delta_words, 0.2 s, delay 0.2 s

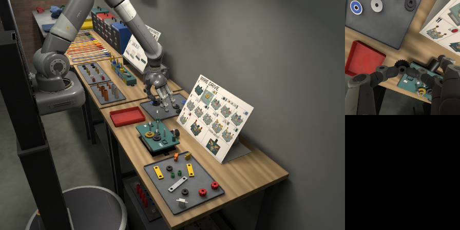R -81 713 1310, 2 100 0, 79 -1 -61, 16, tips 0 -21 159, 30 96 176, 0 18 161, -30 95 176. Base. Camera 863, 0 52 85, 100 -1 0

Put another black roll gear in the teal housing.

R right 8 up 6 near 107 ccw 13 close 15t500510494i500500499m500485492r500500500 B500500500
